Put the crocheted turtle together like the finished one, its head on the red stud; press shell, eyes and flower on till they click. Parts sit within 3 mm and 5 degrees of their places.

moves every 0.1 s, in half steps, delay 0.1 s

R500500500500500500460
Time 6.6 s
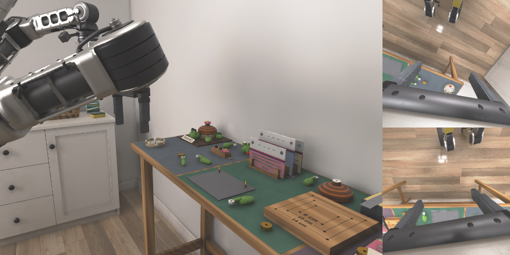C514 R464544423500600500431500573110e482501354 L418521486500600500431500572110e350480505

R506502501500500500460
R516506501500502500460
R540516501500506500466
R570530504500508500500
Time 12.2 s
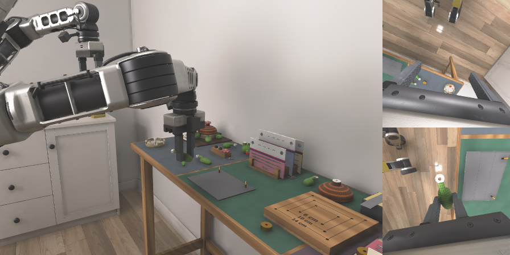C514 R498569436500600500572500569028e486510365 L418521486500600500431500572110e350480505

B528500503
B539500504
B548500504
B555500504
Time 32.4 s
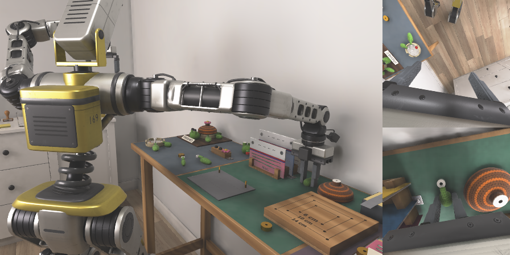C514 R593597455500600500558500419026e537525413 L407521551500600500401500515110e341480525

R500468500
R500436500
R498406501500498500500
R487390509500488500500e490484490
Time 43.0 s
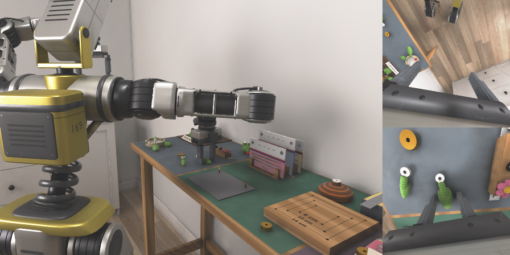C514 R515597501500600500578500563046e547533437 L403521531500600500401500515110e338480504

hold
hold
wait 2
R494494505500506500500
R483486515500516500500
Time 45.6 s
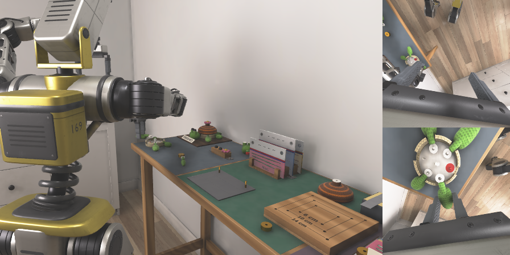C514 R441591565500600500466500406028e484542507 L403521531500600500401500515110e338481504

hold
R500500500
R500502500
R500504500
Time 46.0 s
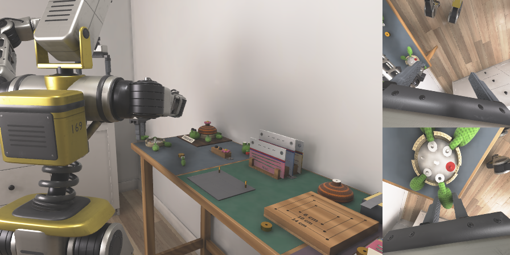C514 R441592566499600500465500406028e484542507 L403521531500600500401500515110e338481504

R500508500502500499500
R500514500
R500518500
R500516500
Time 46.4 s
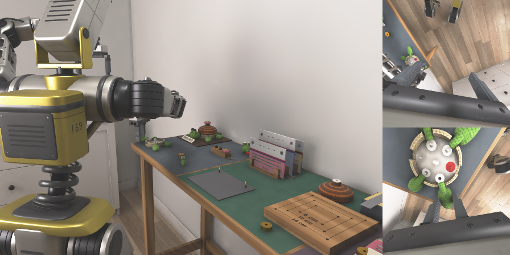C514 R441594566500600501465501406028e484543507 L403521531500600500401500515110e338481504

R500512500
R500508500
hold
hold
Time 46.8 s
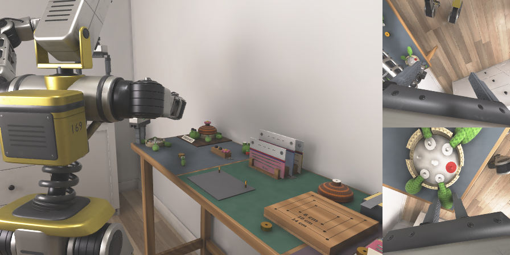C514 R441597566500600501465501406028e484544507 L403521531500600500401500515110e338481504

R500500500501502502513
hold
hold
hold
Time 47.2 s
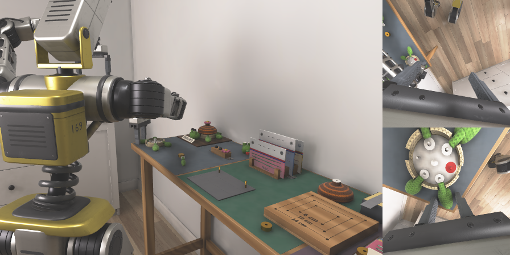C514 R441597566500600501464501407041e484545507 L403521531500600500401500515110e338481504

hold
R500496500
R500490500
R500478500
R502468496500498500500
R511466487500488500500
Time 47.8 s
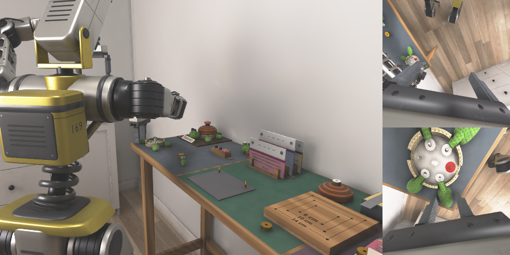C514 R441594566499600501464501407041e484544507 L403521531500600500401500515110e338481504

R523472474500476500500
R541484448499454498500
R561494424497434500500
R573498410498422501500
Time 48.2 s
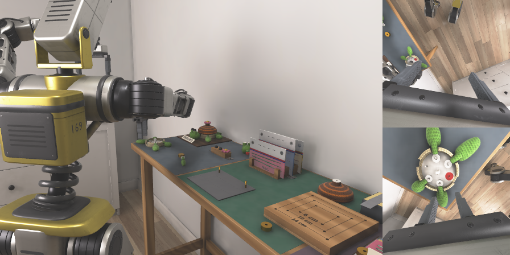C514 R446588559500600501484501401041e494542505 L403521531500600500401500515110e338481504

R578500403500416500500
R579500401499414498500
R577500402499414498493
R577500402497414500500
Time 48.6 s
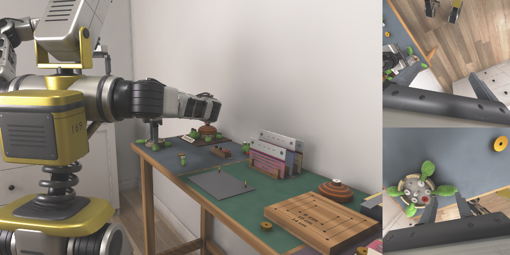C514 R463588538499600501544501410041e518544492 L404521531500600500401500515110e338481504

R579500401497414500500
R578498403499414498500
R576498405499416498500
R571498411499422498500
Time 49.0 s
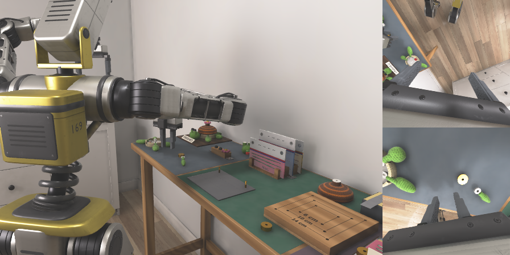C514 R481588514500600501593500463034e539540466 L404521531500600500401500515110e338481504

R564498421500432500500
R543500447498454501500
R522500472497474500500
hold
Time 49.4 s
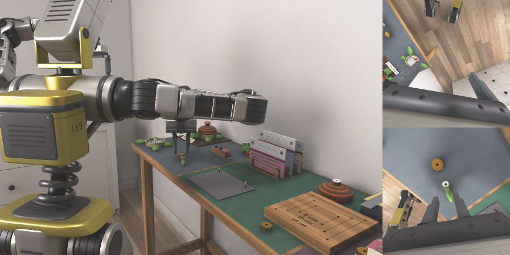C514 R493587499500600500600500505034e545536449 L404521531500600500401500515110e338481504

R502500499500498500500
hold
hold
hold
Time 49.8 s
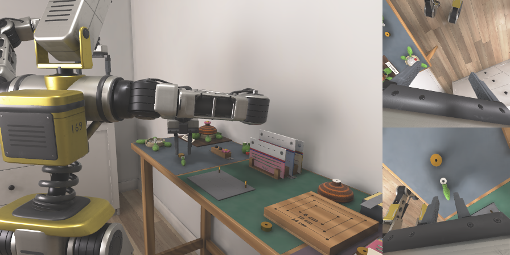C514 R493587498500600500600500508034e545536448 L403521531500600500401500515110e338481504

hold
hold
R501502502
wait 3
R500518500
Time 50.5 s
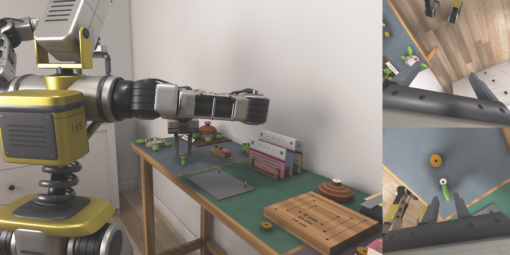C514 R493587499500600500600500508034e545536448 L403521531500600500401500515110e338481504

R499536498
R502542499500498500500
R502538499
R502524499
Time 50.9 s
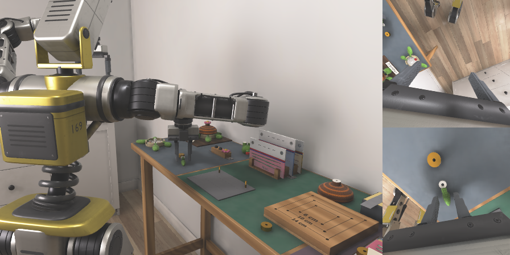C514 R494595498500600500600500509034e545537448 L404521531500600500401500515110e338481504

R500508500
hold
R500500500500500500475
hold
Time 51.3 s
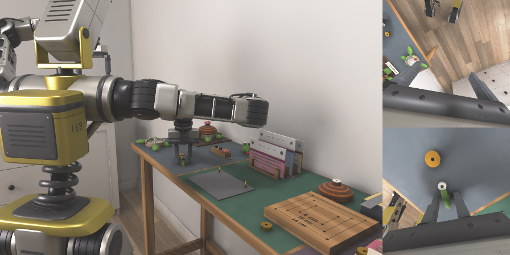C514 R494597498500600500600500509034e545538448 L403521531500600500401500515110e338481504

hold
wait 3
R500494503500498500500
R497484510500492500500
R490470530500474500500
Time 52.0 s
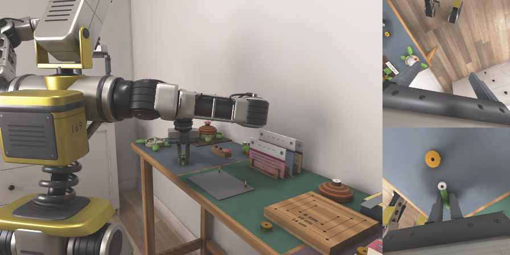C514 R494596499500600500600500509016e545538448 L404521531500600500401500515110e338481504

R482460553500454500500e485498558
R474458573500434500500
R470462588502422499500
R468476592502418499500
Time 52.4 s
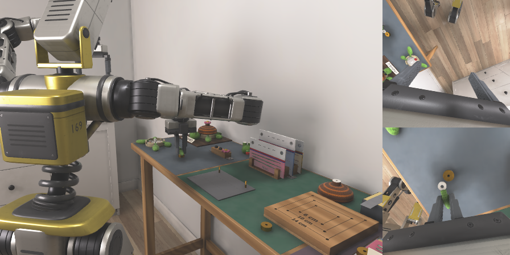C514 R490589509500600500591500541016e542538460 L404521531500600500401500515110e338480504

R468488595500416500500
R468496595500414500500
R468500595503414500500
R468502592503414500500
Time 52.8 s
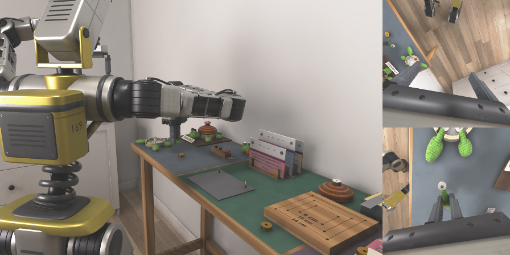C514 R482585533500600499541501591016e529539482 L403521531500600500401500515110e338480504

R470502594503414500500
R468508595503416500500
R468516595503416500500
R472528587502422499500
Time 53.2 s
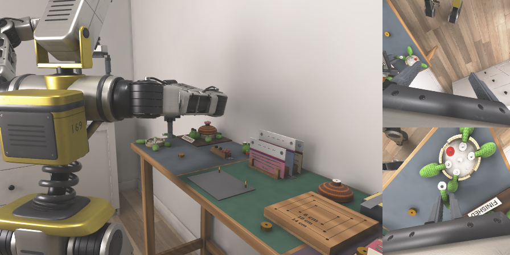C514 R476585551500600500485500599016e518538493 L404521531500600500401500515110e338480504

R475532578502432499500
R483526552503452500500
R493514528503474500500
R500508510
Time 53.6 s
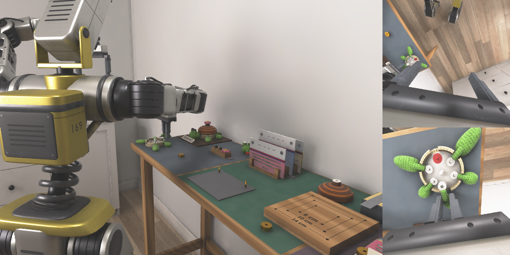C514 R471591567500600500440500580016e502538503 L403521532500600500401500515110e338480504

R500504503500498500500
R500502500
hold
hold
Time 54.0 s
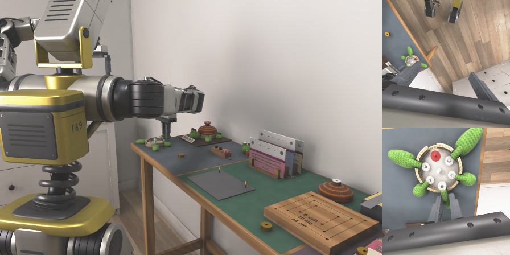C514 R470592569500600500436500577016e501538503 L403521531500600500401500515110e338480504

R500506500
R500512500
R500516500
R500516500
R500514500
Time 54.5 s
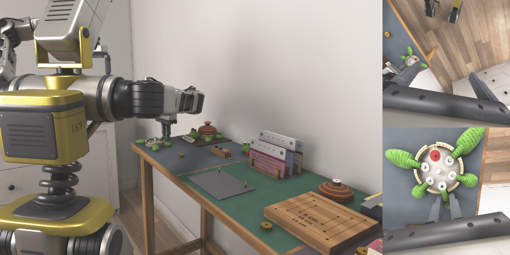C514 R471594569500600500436500577016e501539503 L403521531500600500401500515110e338480504

R500512500
R500508500
hold
hold
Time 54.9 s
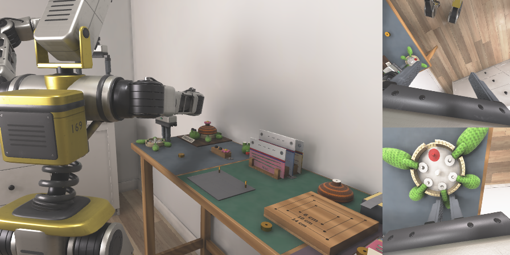C514 R470597569500600500436500577016e501540503 L403521531500600500401500515110e338480504

R500500500500500500513
hold
hold
hold
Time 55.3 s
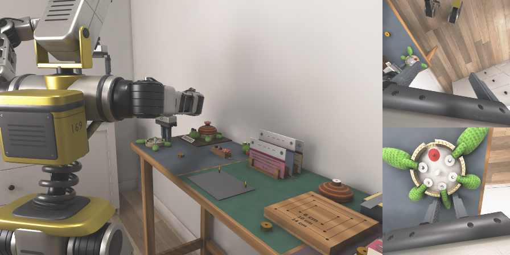C514 R470597569500600500436500577029e500540503 L403521531500600500401500515110e338480504

hold
R500494500
R500488500
R504472499
R512458496502498499500
R537450486503494498500
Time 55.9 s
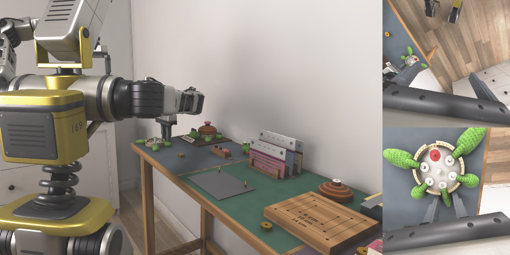C514 R471594568500600500436500577029e501539503 L403521531500600500401500515110e338480504

R567450473502490496538
R596458465504486495500
R610470457505482494500
R617484454506482495500
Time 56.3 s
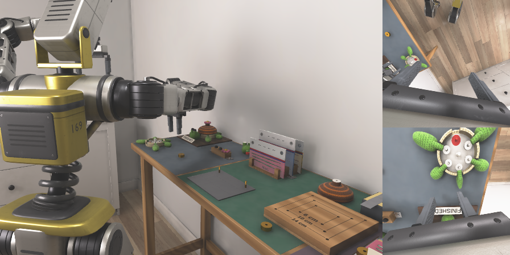C514 R484583563503600503431500572064e514534497 L403521531500600500401500515110e338480504

R620494454506482495500
R620500454507480492500
R617500454507480492500
R617500454506482495500
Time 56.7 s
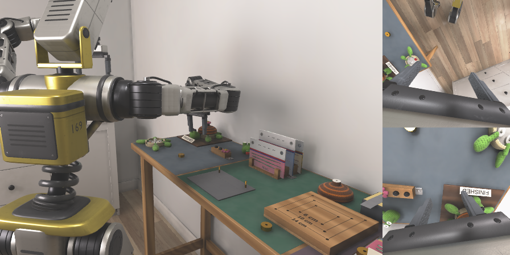C514 R511581553507599509421500561067e531533480 L404521531500600500401500515110e338480505

R619500456506482495500
R619500456508482494500
R617502454508482494500
R610504457506482495500
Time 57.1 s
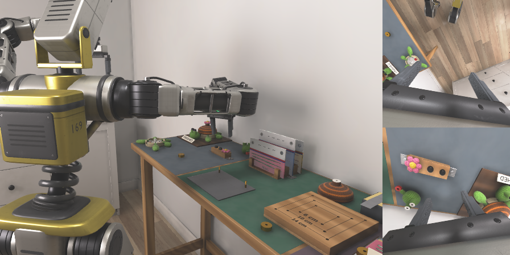C514 R537581542509598516413500549067e541532462 L403521531500600500401500515110e338480505

R599504463506484495500
R570506474505488496500
R538504485
R515502494502498499500
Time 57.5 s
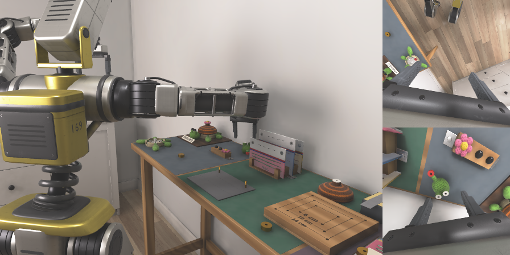C514 R558582534509597522408500539067e545532450 L404521531500600500401500515110e338480505

hold
hold
R498524501
R497548500
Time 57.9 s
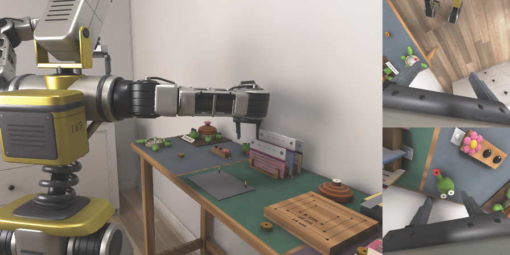C514 R560582533509597523407500538067e545532449 L403521531500600500401500515110e338480504

R499558498
R498552497
R499532498
hold
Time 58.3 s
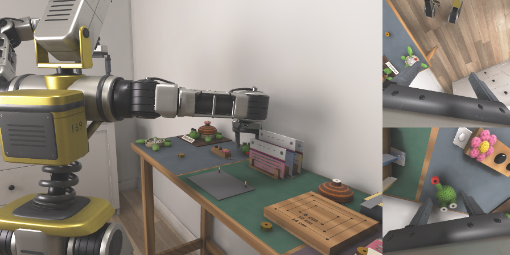C514 R559594533510597522407500538067e545534449 L404521531500600500401500515110e338480504

hold
R498500501498500501469
hold
R500500500500500500500
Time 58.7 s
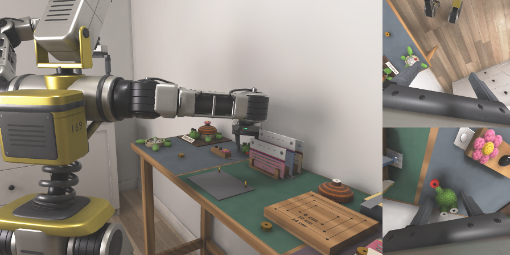C514 R559595533509597522407500538050e545535449 L403521531500600500401500515110e338480504

hold
hold
hold
R500496500
R496490501500504500500
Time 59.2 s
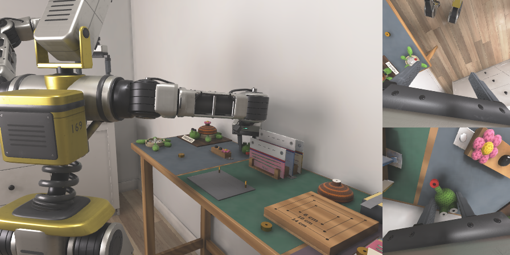C514 R559595533509597522407500538044e545535449 L403521531500600500401500515110e338480504

R484478502500518500500
R468470504500534500500
R446466507500556500500
R427468509500576500500e493490535
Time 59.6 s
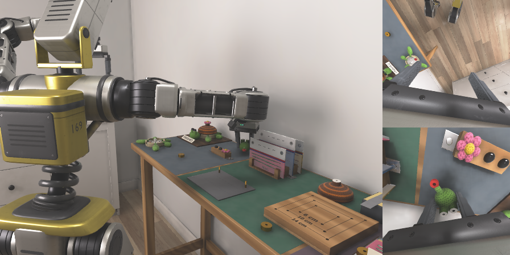C514 R554590533513597520416500555044e545534451 L404521531500600500401500515110e338480504

R417470508500586500500
R414472508498590501500
R413482509498590501500
R411494508500590500500
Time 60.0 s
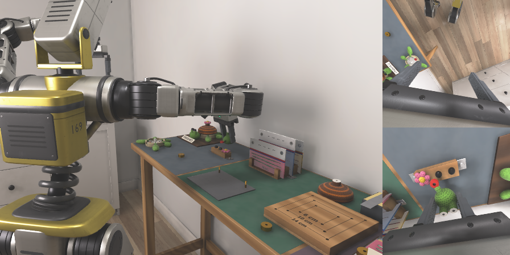C514 R538584535522597509459500591044e542533460 L403521531500600500401500515110e338481504

R410500506500590500500
R410500506501590502500
R411500508501590502500e460496561
R409502507500590500500e460480557
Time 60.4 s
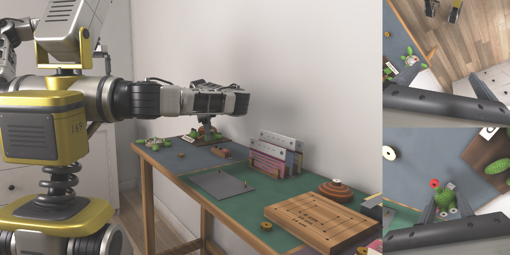C514 R518583537523597494525500597044e535535475 L403521531500600500401500515110e338481504

R407500508500592500500e459474552
R408500510501592502500e460480547
R408500510501590502500
R407500511500590500500
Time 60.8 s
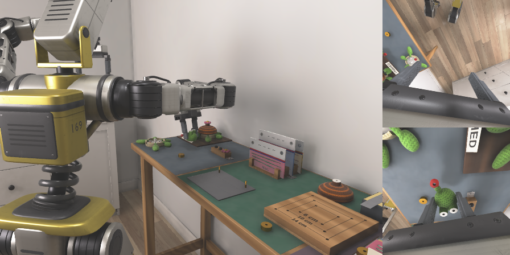C514 R498583539514597481581500558044e526530487 L403521531500600500401500515110e338480505

R407500511500590500500
R407500511500590500500
R405500512500590500500
R406500514500590500500
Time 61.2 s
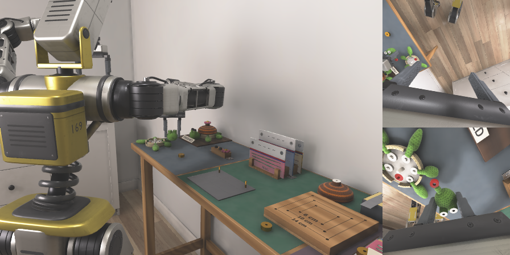C514 R477583542499597476600500494044e517532494 L403521531500600500401500515110e338481504

R407500516501590502500
R407502516500590500500
R415510515500584500500
R426522514500572500500
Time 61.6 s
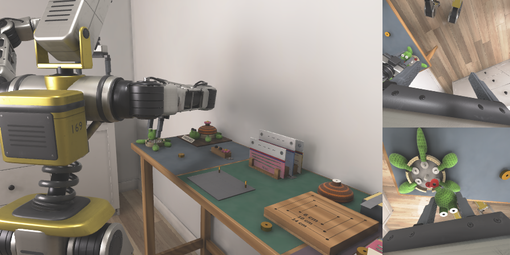C514 R456583545484597483574500432044e511534499 L404521531500600500401500515110e338481504

R451532508500550500500
R476534505500526500500
R491520501501510502500
R498506501
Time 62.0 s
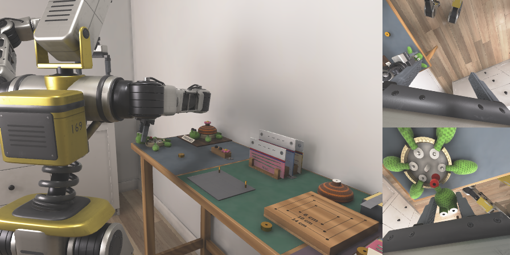C514 R445590547478597490542500409044e506538500 L404521531500600500401500515110e338481504

hold
hold
R502504499499500498500
R502510499
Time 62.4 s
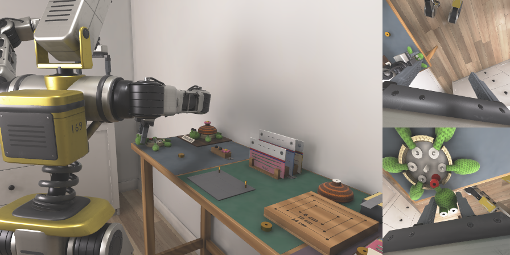C514 R445590547478597491541501409044e507538500 L403521531500600500401500515110e338481504

R500514500
R500516500
R500516500
R500514500
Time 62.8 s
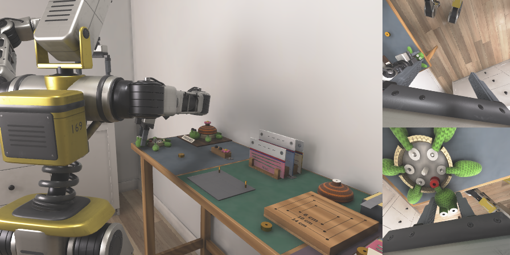C514 R445594547479597490541500409044e506540500 L403521531500600500401500515110e338481504

hold
hold
hold
R500500500500500500513
hold
